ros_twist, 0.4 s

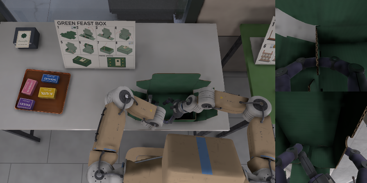R 364 24 74, 5 47 -88, -100 -1 -7, 80, tips 0 -47 146, 0 50 146. L 436 113 41, 67 2 -74, 4 -100 1, 0, tips 0 2 128, 0 -13 129. Base. Camera 29 160 1297, 34 1 -94, 5 -100 1

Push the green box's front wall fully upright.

right_twist: {linear: {x: 0.004, y: 0.002, z: 0.000}, angular: {x: 0.00, y: 0.00, z: 0.00}}
right_gripper: {position: 0.065}
right_thumb: {thumb_x: 0.000, thumb_y: 0.000, thumb_z: 0.000}
right_index: {index_x: 0.000, index_y: -0.005, index_z: 0.002}
left_twist: {linear: {x: 0.001, y: 0.001, z: -0.009}, angular: {x: -0.15, y: -0.11, z: -0.14}}
left_gripper: {position: 0.000}
left_thumb: {thumb_x: 0.000, thumb_y: 0.000, thumb_z: 0.003}
left_index: {index_x: 0.000, index_y: 0.001, index_z: -0.003}
cmd_vel: {linear: {x: 0.000, y: 0.000}, angular: {z: 0.000}}
